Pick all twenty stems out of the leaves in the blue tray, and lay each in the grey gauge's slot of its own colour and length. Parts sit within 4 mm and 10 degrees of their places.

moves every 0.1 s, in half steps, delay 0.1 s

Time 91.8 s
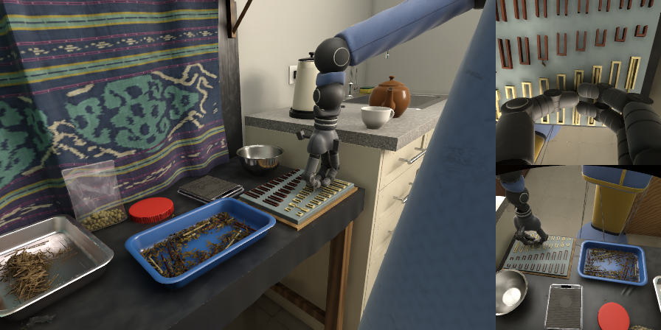C520 R549590444495600505571500571000t500489659i515508660m485508660e650460454

hold
hold
hold
hold
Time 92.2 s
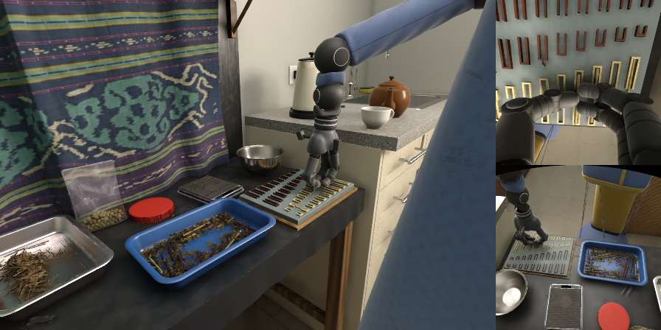C520 R549590444495600505571500571000t500489659i515508660m485508660e650460454

hold
hold
hold
hold
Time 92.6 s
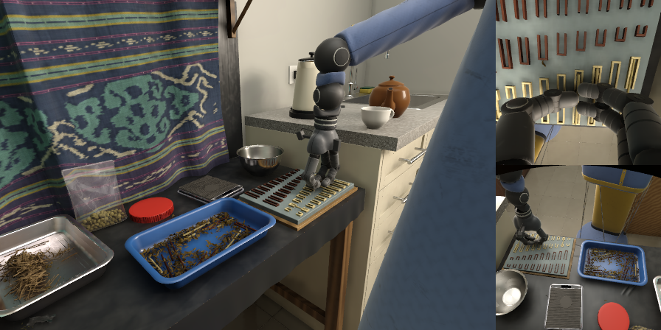C520 R549590444495600505571500571000t500489659i515508660m485508660e650460454

hold
hold
hold
Rt500501500i500499500m500499500
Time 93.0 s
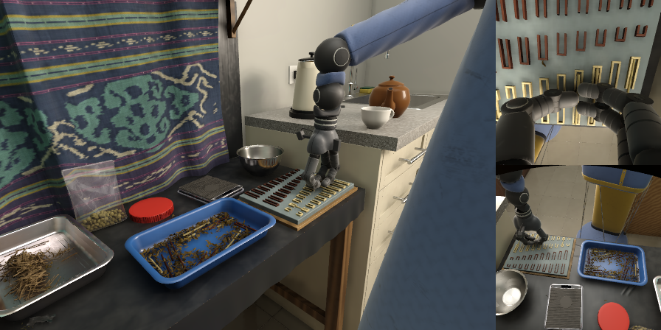C520 R549590444495600505571500571000t500489659i515508660m485508660e650460454

Rt500499500i500501500m500501500
Rt500498500i500502500m500502500
Rt500496500i500504500m500504500
Rt500498500i500504500
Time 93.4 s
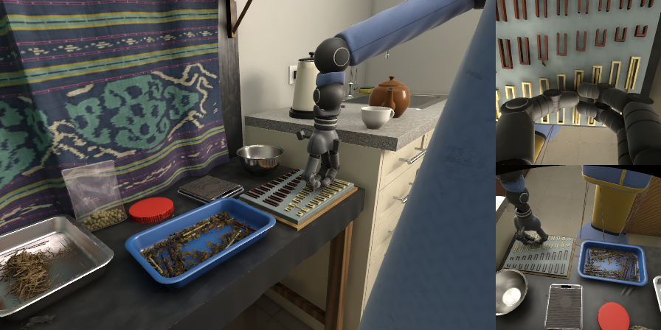C520 R549590444495600505571500571000t500488659i515509660m485509660e650460454

hold
hold
hold
hold
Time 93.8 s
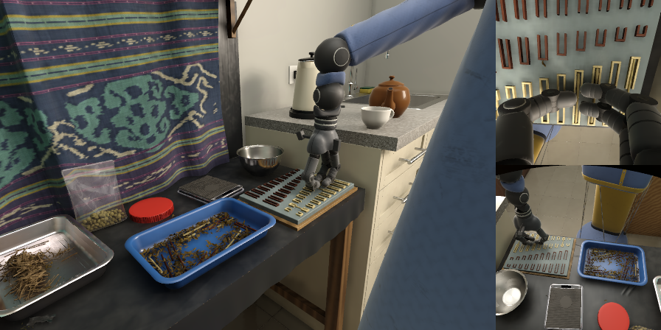C520 R549590444495600505571500571004t500486659i515512660m485512660e650460454

hold
hold
hold
hold
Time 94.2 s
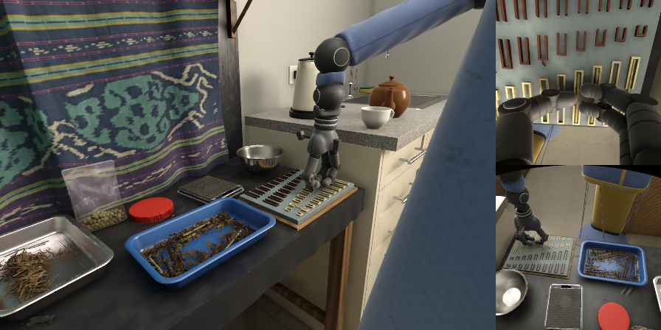C520 R549590444495600505571500571004t500486659i515512660m485512660e650460454

hold
hold
hold
hold
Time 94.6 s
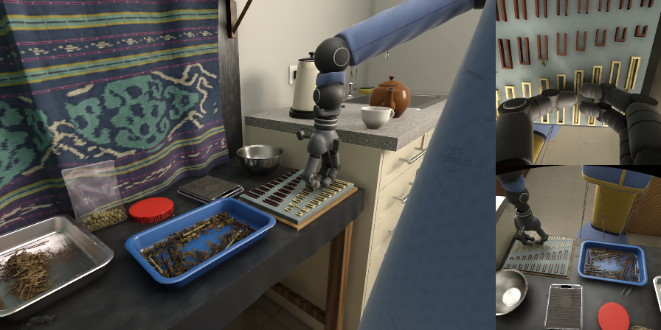C520 R549590444495600505571500571004t500486659i515512660m485512660e650460454

hold
hold
hold
hold
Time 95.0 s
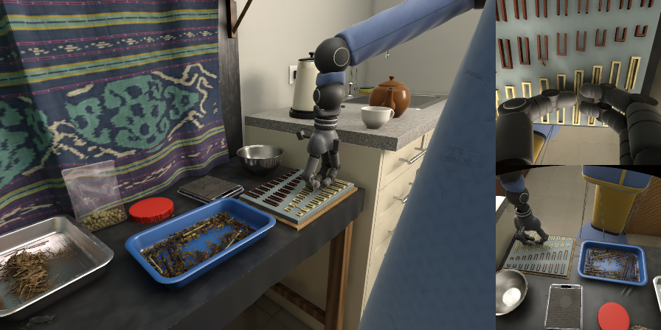C520 R549590444495600505571500571004t500486659i515512660m485512660e650460454

hold
hold
hold
hold
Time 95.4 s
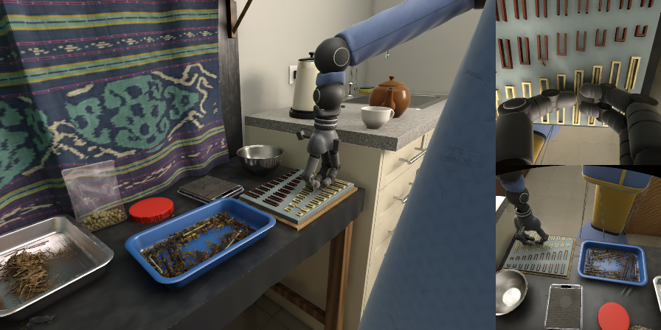C520 R549590444495600505571500571004t500486659i515512660m485512660e650460454

hold
hold
hold
hold
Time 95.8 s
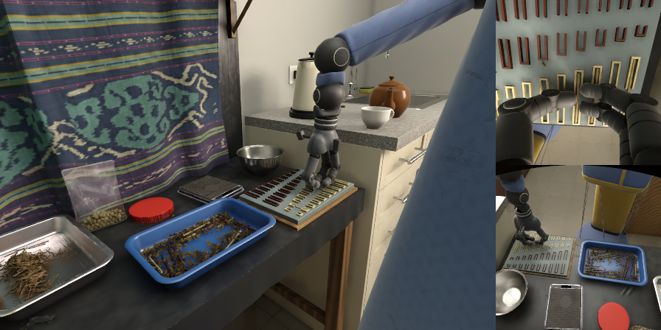C520 R549590444495600505571500571004t500486659i515512660m485512660e650460454

hold
hold
hold
hold
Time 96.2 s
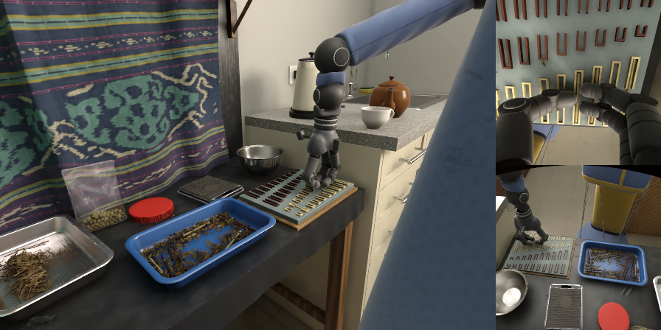C520 R549590444495600505571500571004t500486659i515512660m485512660e650460454

hold
hold
hold
hold
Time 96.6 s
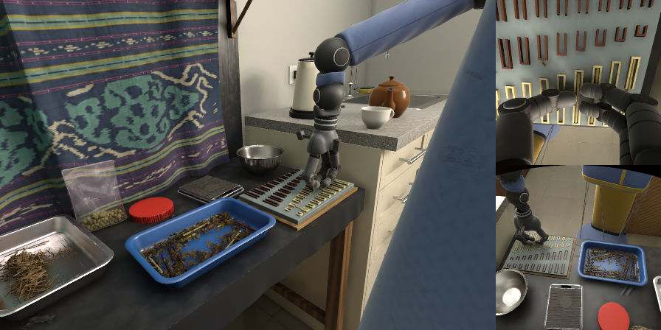C520 R549590444495600505571500571004t500486659i515512660m485512660e650460454

hold
hold
hold
hold
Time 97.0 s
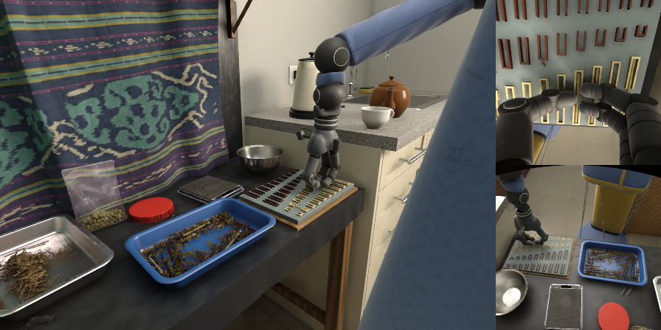C520 R549590444495600505571500571004t500486659i515512660m485512660e650460454

hold
hold
hold
hold
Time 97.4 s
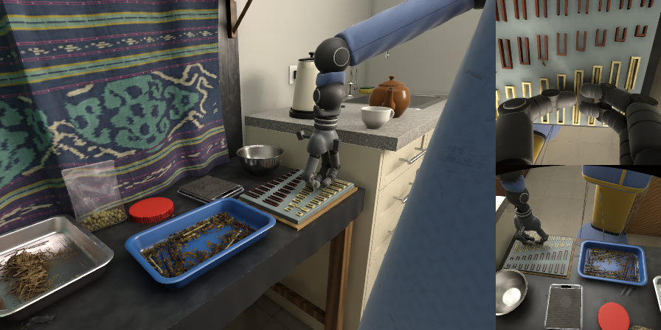C520 R549590444495600505571500571004t500486659i515512660m485512660e650460454

hold
hold
hold
hold
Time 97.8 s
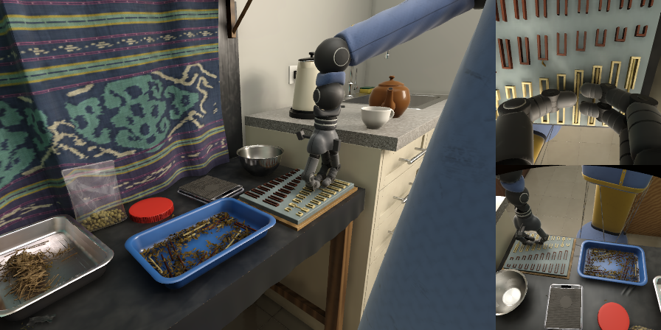C520 R549590444495600505571500571004t500486659i515512660m485512660e650460454

hold
hold
hold
hold
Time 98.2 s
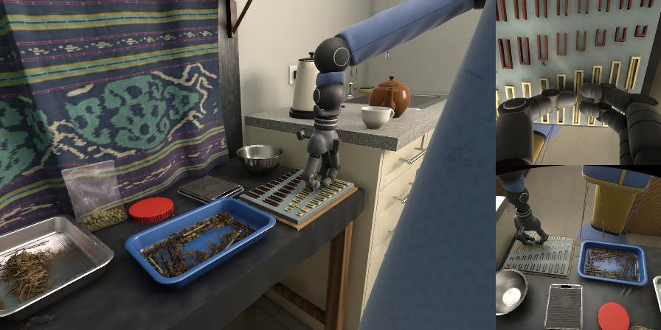C520 R549590444495600505571500571004t500486659i515512660m485512660e650460454

hold
hold
hold
hold
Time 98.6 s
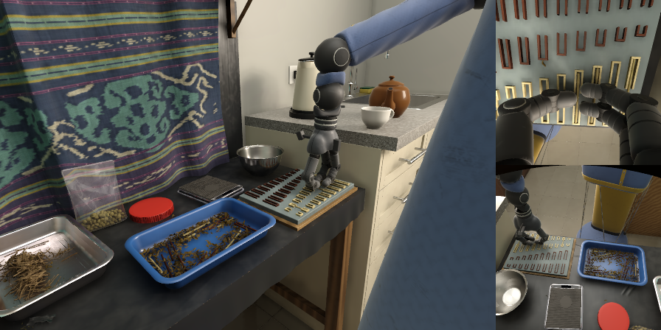C520 R549590444495600505571500571004t500486659i515512660m485512660e650460454

hold
hold
hold
hold
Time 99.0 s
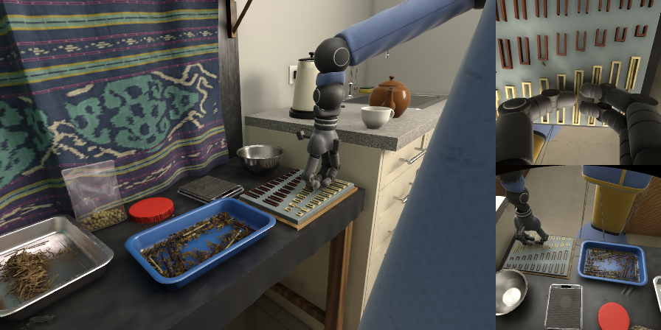C520 R549590444495600505571500571004t500486659i515512660m485512660e650460454

hold
hold
hold
hold
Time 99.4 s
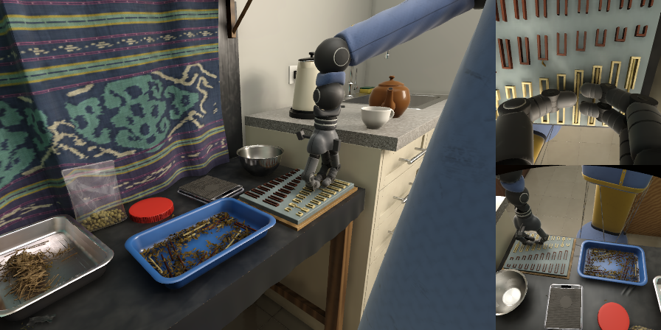C520 R549590444495600505571500571004t500486659i515512660m485512660e650460454

hold
hold
hold
hold
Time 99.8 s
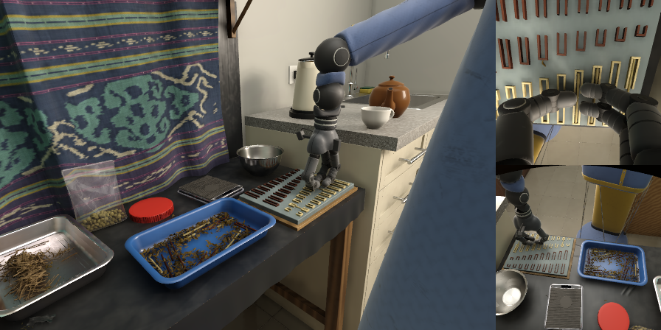C520 R549590444495600505571500571004t500486659i515512660m485512660e650460454

hold
hold
hold
hold
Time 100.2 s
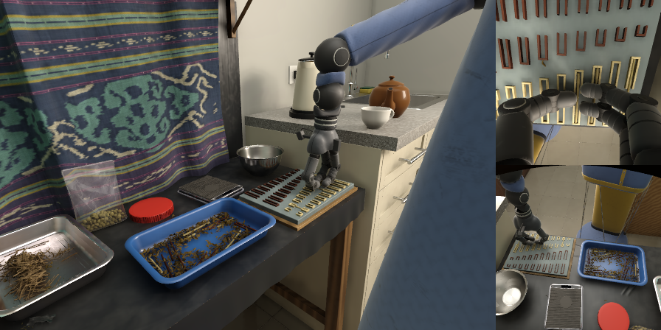C520 R549590444495600505571500571004t500486659i515512660m485512660e650460454

hold
hold
R497482495
R490468490498500499500
